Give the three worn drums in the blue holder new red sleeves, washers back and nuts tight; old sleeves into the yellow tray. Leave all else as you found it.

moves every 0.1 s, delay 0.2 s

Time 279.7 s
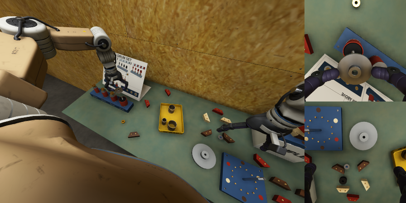C551 R583597284500600500412500547126t500426646i500574647e616517245 L444618370500600499402500482047t500532631i500468632e409529333 E528551

hold
hold
L501506493
L501514489
L500518492
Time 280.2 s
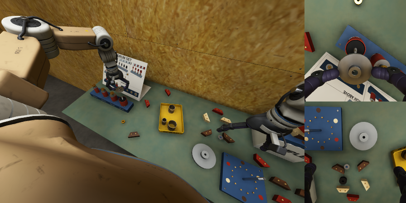C551 R583597284500600500412500547126t500426646i500574647e616517245 L445618371500600500402500482047t500532631i500468632e411529334 E528551

L500520496
L501520498
L501518498i500515494
L500513498
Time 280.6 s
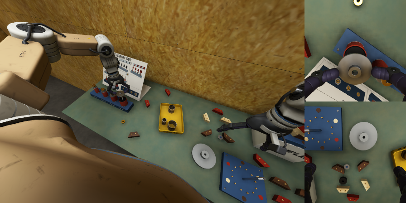C551 R583597284500600500412500547126t500426646i500574647e616517245 L445626368500600500402500482047t500532631i500468632e411533334 E528551

L500509498
L500506498
L501504499
hold
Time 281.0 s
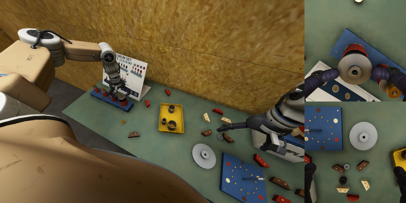C551 R583597284500600500412500547126t500426646i500574647e616518245 L445633368500600500402500482047t500532631i500468632e412537335 E528551

L500499498
hold
hold
L500503498
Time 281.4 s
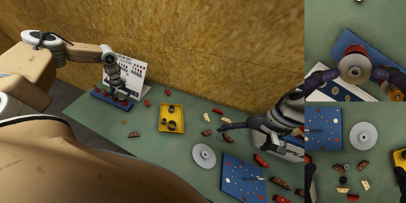C551 R583597284500600500412500547126t500426646i500574647e616517245 L445635368500600500402500482047t500532631i500468632e412538335 E528551

L500508498
L500509499
L501507499
hold
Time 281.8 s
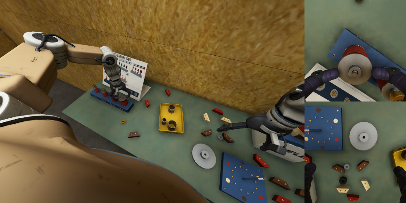C551 R583597284500600500412500547126t500426646i500574647e616517245 L445637368500600500402500482047t500532631i500468632e413539335 E528551

hold
L500498498
hold
Lt500493498i500511496
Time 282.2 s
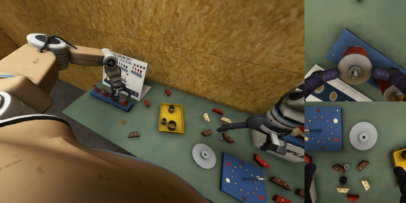C551 R583597284500600500412500547126t500426646i500574647e616517245 L445639368500600500402500482047t500532631i500468632e413540335 E528551

Lt500498499i500504499
Lt500501502i500499502
Lt500503505i500497505
Lt500502504i500496505
hold
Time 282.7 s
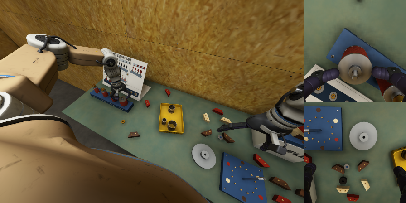C551 R583597284500600500412500547126t500426646i500574647e616517245 L445639368500600500402500482048t500533632i500468633e413540335 E528551

hold
hold
L501496498t500500498i500504493
L501486499
L500475498t500501499i500504495
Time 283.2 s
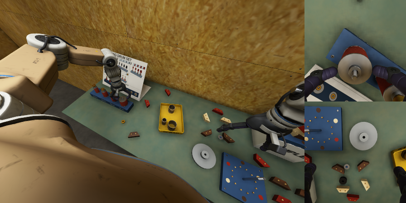C551 R583597284500600500412500547126t500426646i500574647e616518245 L445639368500600500402500482054t500535635i500464637e413540335 E528551

L500472493t500501501i500504499e495484499
L501474487i500501500
L502483474t500496499i500506499
L503492461t500495496i500503500
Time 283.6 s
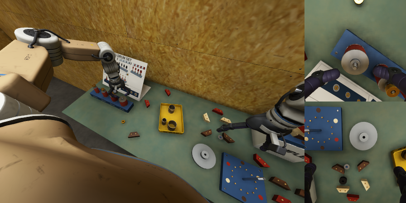C551 R583597284500600500412500547126t500426646i500574647e616518245 L446630367500600500402500482049t500536634i500470631e411536334 E528551

L504497452t500495496i500502500
L504500448t500497497
L504507450t500498499
L504516456t500497500i500501500
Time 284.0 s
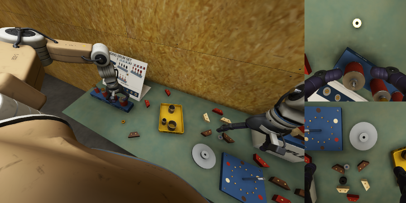C551 R583597284500600500412500547126t500426646i500574647e617518245 L447628351500600501402500482040t500530631i500473630e404534331 E528551

L503529469t500498500i500500501e506515503
L501539482i500499500e511517505
L500542492
L500537497
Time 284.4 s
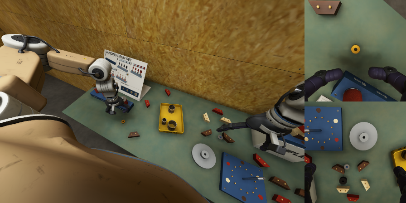C551 R583597284500600500412500547126t500426646i500574647e616518245 L448635336500600500402500482037t500528630i500473631e402539331 E528551

L500527498
L500518499
L500508499i500501500
hold
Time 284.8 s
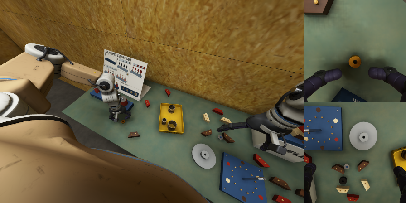C551 R583597284500600500412500547126t500426646i500574647e616518245 L448652334500600500402500482038t500527630i500472630e406546332 E528551

L500499499
hold
L500500499
L501505499
L501511498
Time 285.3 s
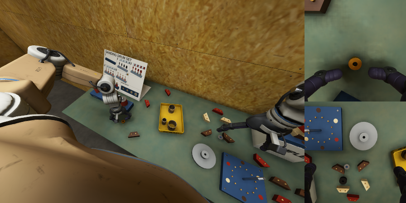C551 R583597284500600500412500547126t500426646i500574647e616518245 L448654334500600500402500482037t500527630i500473630e407548332 E528551

L500514499
L500514499
L500511499
L500508498
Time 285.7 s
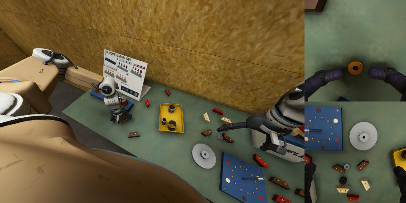C551 R583597284500600500412500547126t500426646i500574647e616518245 L448658334500600500402500482037t500527630i500473630e408551332 E528551

hold
hold
hold
Lt500495500i500505500
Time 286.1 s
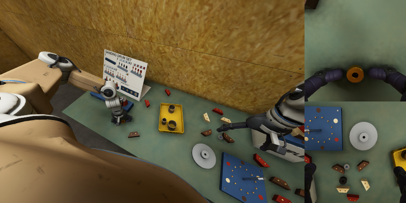C551 R583597284500600500412500547126t500426646i500574647e616518245 L448662334500600500402500482037t500527630i500473630e409553332 E528551

L500499499
Li500505500
Lt500498500i500505500
Lt500498500i500505500
Lt500498500i500505500
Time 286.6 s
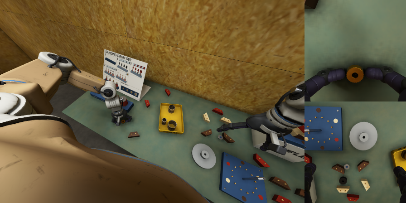C551 R583597284500600500412500547126t500426646i500574647e616518245 L448662334500600500402500482028t500523630i500478630e409553332 E528551

Lt500497500i500505500
Lt500500499i500502499
Lt500498498i500505497
Lt500495497i500509495
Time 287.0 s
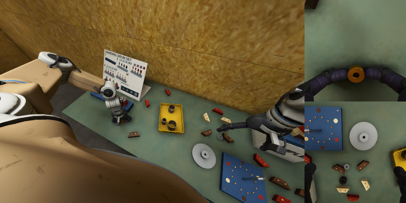C551 R583597284500600500412500547126t500426646i500574647e616518245 L448662334500600500402500482022t500521631i500482631e409553332 E528551

Lt500494497
Lt500493497i500510496
hold
hold
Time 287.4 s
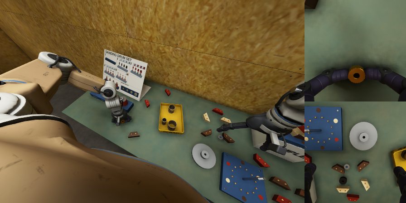C551 R583597284500600500412500547126t500426646i500574647e616518245 L448662334500600500402500482020t500521629i500484630e409553332 E528551

L501490499
L501480499
L500469499
L500460499e491478500
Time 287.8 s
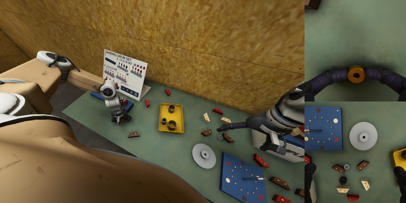C551 R583597284500600500412500547126t500426646i500574647e616518245 L448661334500600500402500482020t500520629i500484630e409552332 E528551

L500454499e492474500
L500452501
L499454509
L499459518
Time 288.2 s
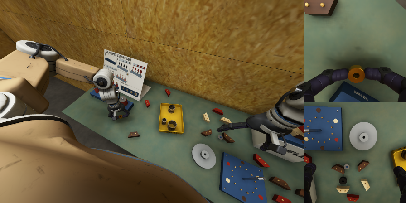C551 R583597284500600500412500547126t500426646i500574647e616518245 L448643334501600500402501482020t500520629i500484630e404544331 E528551

L498468530
L498478539
L497488543
L497494544
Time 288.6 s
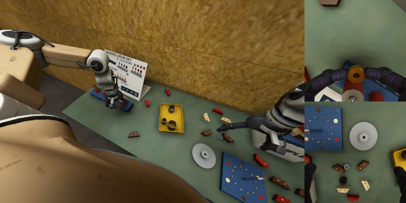C551 R583597284500600500412500547126t500426646i500574647e616518245 L447629342501600500402501482020t500520629i500484630e401536330 E528551

L498497538e520496509
L498498531
L498498522
L499498514
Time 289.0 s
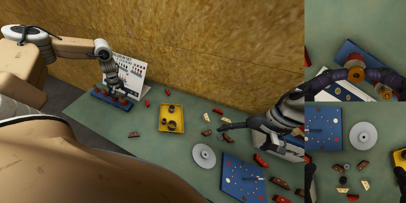C551 R583597284500600500412500547126t500426646i500574647e616518245 L446626361500600499402500482020t500520629i500484630e407533333 E528551

L500498507
hold
hold
L500498498501500500500
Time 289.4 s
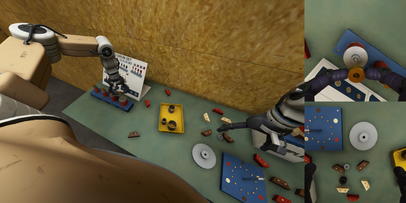C551 R583597284500600500412500547126t500426646i500574647e616517245 L446626368500600499402500482020t500520629i500484630e410533334 E528551

hold
hold
L502508498
L502517498
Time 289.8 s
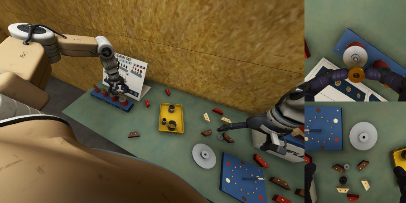C551 R583597284500600500412500547126t500426646i500574647e616517245 L445626368500600500402500482020t500520629i500484630e410533334 E528551

L501517498
L501511499
L500507499
L500505498
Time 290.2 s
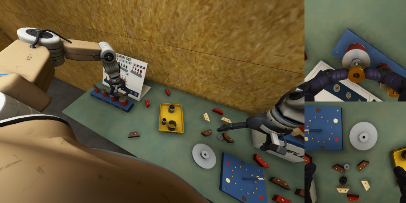C551 R583597284500600500412500547126t500426646i500574647e616517245 L446633368500600500402500482020t500520629i500484630e412536335 E528551

L500505498
L500506498
hold
hold
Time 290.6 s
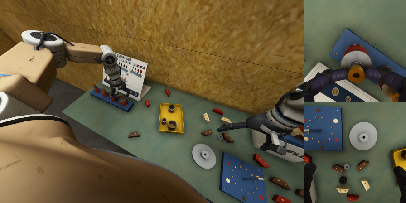C551 R583597284500600500412500547126t500426646i500574647e616517245 L446635368500600500402500482020t500520629i500484630e412538335 E528551

hold
L500499498500522500500
L500499498500545500500
L500499498500555500500e507492504
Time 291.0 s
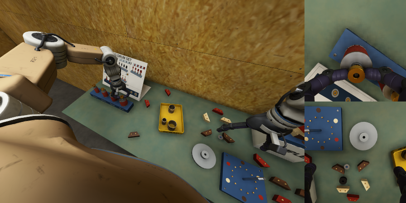C551 R583597284500600500412500547126t500426646i500574647e616517245 L446637368500600500401500486020t500520629i500484630e412539335 E528551

L500499498500554500500
L500498498500554500500
L500499498501555500500e503501500
L500499498501555500500
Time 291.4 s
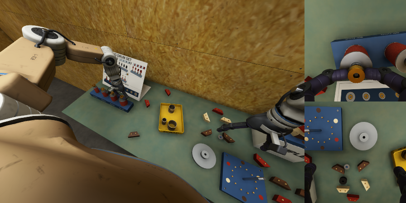C551 R583597284500600500412500547126t500426646i500574647e616517245 L446636368500600500421501561020t500520629i500484630e414536336 E528551

L500499498500555500500e503502502
L500499499500555500500
L500499499500555500500e503503502
L500498499501556500500
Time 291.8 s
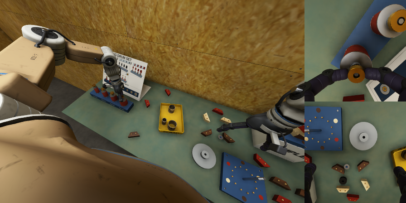C551 R583597284500600500412500547126t500426646i500574647e616517245 L446637368500600500490501599020t500520629i500484630e414535336 E528551

L500499499501556500500e502502501
L500499499501556500500
L500499499500555500500e504501502
L501499499500555501500e505503502
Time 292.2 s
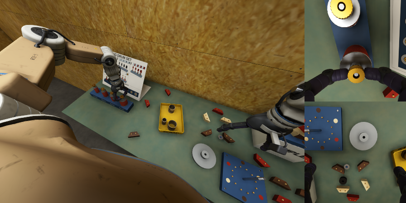C551 R583597284500600500412500547126t500426646i500574647e616517245 L445637368500600500566500575020t500520629i500484630e414535336 E528551

L501499499501555500500
L501498499500556500500t500494499i500511495e504501502
L501498499500555500500t500496499i500508496
L501499499500556500500t500498499i500503499
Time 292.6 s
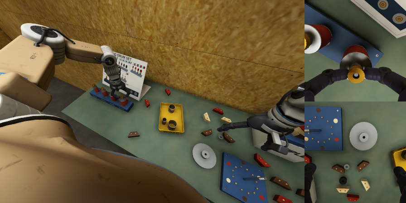C551 R583596284500600500412500547126t500426646i500574647e616517245 L445636368500600500599500513020t500520629i500483630e414534336 E528551

L501499499500548500500t500501499i500499500
L501499499500509500500t500503499i500497500
L501499498500468500500t500505500i500496500
L500499498500448500500t500506500i500493500
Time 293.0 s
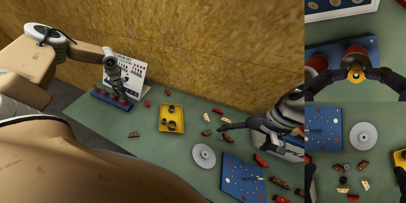C551 R583597284500600500412500547126t500426646i500574647e616517245 L445637369500600500580500440022t500521629i500482630e415534336 E528551

L499498498501444500500t500502501i500493500
L500498498500444500500i500496500
L500498498500445500500i500499500
L501498498500444501500
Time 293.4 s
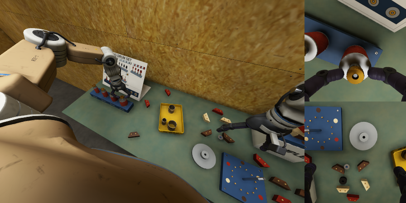C551 R583597284500600500412500547126t500426646i500574647e616517245 L445637369500600500600500507035t500526630i500475630e413537335 E528551

L501498498500445501500
L500498498500444500500
L500498499500444500500
L500498498500443500500e503504502
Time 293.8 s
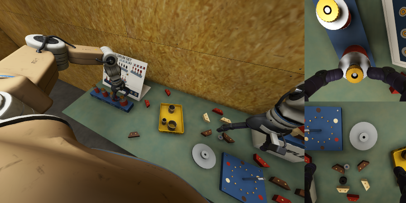C551 R583597284500600500412500547126t500426646i500574647e616517245 L446637368500600500562500578034t500525630i500474630e413541335 E528551

L501499498500445500500
L501498498500445500500
L500498498500445500500
L500499498500444500500
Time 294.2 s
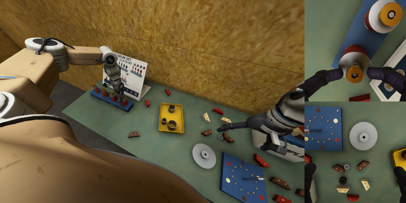C551 R583597284500600500412500547126t500426646i500574647e616517245 L446637369500600500484500599034t500525630i500474630e412542335 E528551

L500499498500444500500
L501498498500444500500
L500498498500444500500
L500498499500444500500e504504501
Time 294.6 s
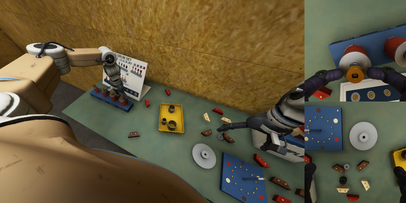C551 R583597284500600500412500547126t500426646i500574647e616517245 L446637368500600500417500555034t500525630i500474630e411545334 E528551

L500498499500444500500e504497502
L501498498500444500500
L501498498500444500500
L500498498500443500500e503500501
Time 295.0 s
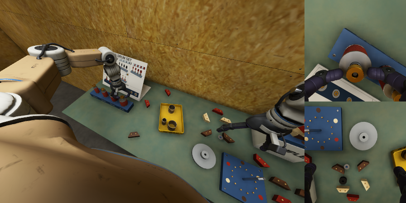C551 R583597284500600500412500547126t500426646i500574647e616517245 L446637369500600500403500476034t500525630i500474630e411546334 E528551

L500499498500443500500
L501498498500445500500e504499502
L500498498500446500500t500495500i500505500
L501498498500445500500
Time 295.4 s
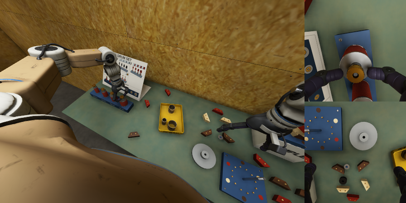C551 R583597284500600500412500547126t500426646i500574647e616517245 L446637368500600500453500412034t500525630i500474630e411547334 E528551

L500498498500447500500i500505500
L500498498500466500500t500498500i500505500
Lt500503500i500505500
Lt500502500i500501500
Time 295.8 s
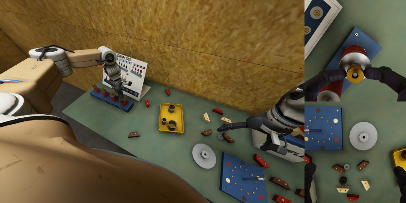C551 R583597284500600500412500547126t500426646i500574647e616517245 L446637368500600500521500402025t500521630i500479630e411548333 E528551

Lt500499499i500504498
Lt500495498i500508496
Lt500494497i500509495
Lt500494498i500510496
L500498498501516500500t500494498i500510496e504496503
L500498498501539500500
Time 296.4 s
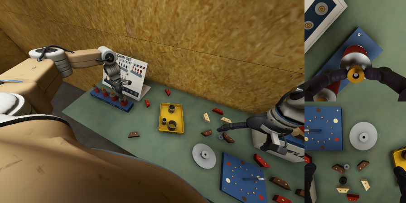C551 R583597284500600500412500547126t500426646i500574647e616517244 L446637368500600500531500405021t500520629i500482630e411549333 E528551

L501498498500552500500
L500498498500556500500
L500499498500555500500
L500499498500555500500e505494503
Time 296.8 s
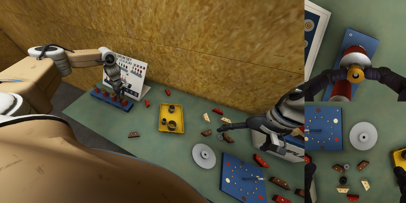C551 R583597284500600500412500547126t500426646i500574647e616517245 L446637368500600500484500401020t500520629i500482630e411547334 E528551

L500498498500557500500
L500498498500555500500
L500498498500555500500
L500498499501556500500e505492503
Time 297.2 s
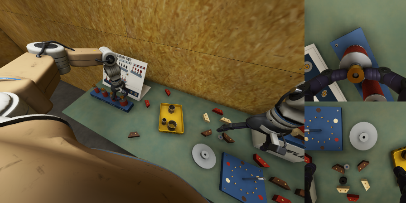C551 R583597284500600500412500547126t500426646i500574647e616517245 L446637368500600500416500445020t500519629i500482630e411545334 E528551

L500499498501556500500
L500498499500557500500
L500498499500555500500
L500499499500555500500
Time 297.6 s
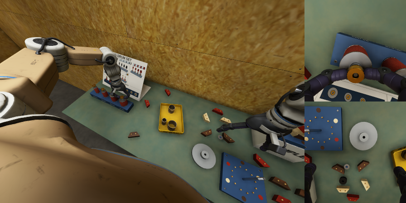C551 R583597284500600500412500547126t500426646i500574647e616517245 L446637368500600500403500525020t500519629i500482630e412542335 E528551

L500498499500555500500
L500498499500557500500e507493503
L501498499501557500500
L501498499501556500500
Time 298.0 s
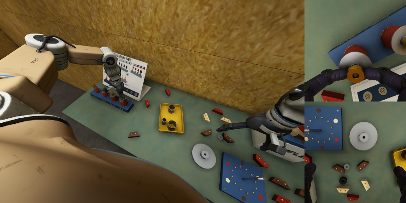C551 R583597284500600500412500547126t500426646i500574647e616517245 L445637368500600499451501587020t500519629i500482630e413540335 E528551

L500499498500555500500
L500498498500556500500
L501498498500555500500
L501498499500555500500e504501502
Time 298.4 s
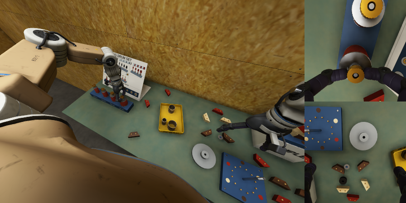C551 R583597284500600500412500547126t500426646i500574647e616517245 L446637368500600500532500595020t500519629i500482630e414537336 E528551

Re499500501 L501499499500556500500e501505500
L500499498500556500500
L500498498500555500500e503501501
L501498498500555500500i500509496
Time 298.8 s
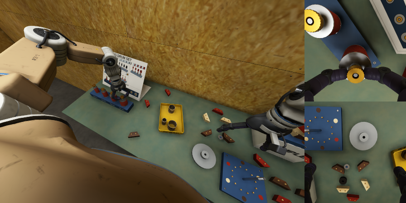C551 R583597284500600500412500547126t500426646i500574647e616517245 L446637368500600500592500540020t500519629i500482630e414536336 E528551

L501498498500555500500t500498499i500504498
L501498498500555500500t500501500i500499500
L501498498500523500500t500503500i500498500
L501499498500478500500t500505500i500496500
